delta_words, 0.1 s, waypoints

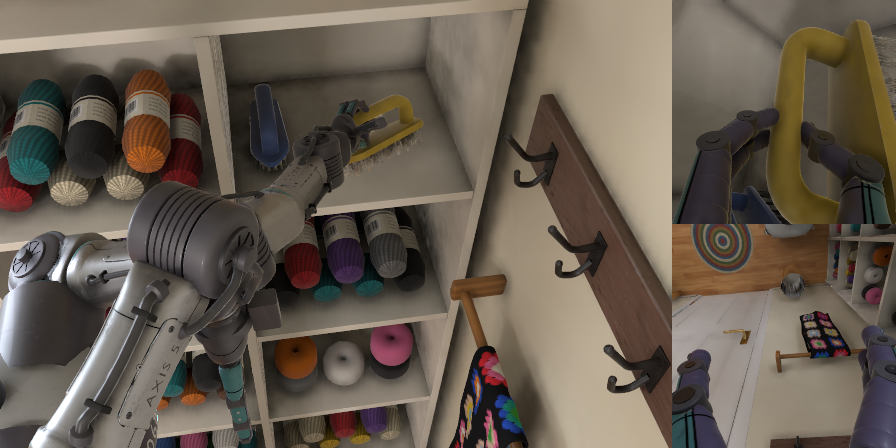R -77 506 284, 6 100 1, -15 0 99, 83, tips 0 -50 96, 8 49 97, -8 49 97. L 39 676 807, 36 30 89, 38 82 -43, 10, tips 0 12 95, 8 -8 97, -8 -10 97. Camera 798, 0 75 66, 100 0 0

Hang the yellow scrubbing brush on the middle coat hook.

R away 1 L left 1 up 6 near 15 tipnear 3 cw 7 tipright 6 close 10t500472481i500523485m500527483
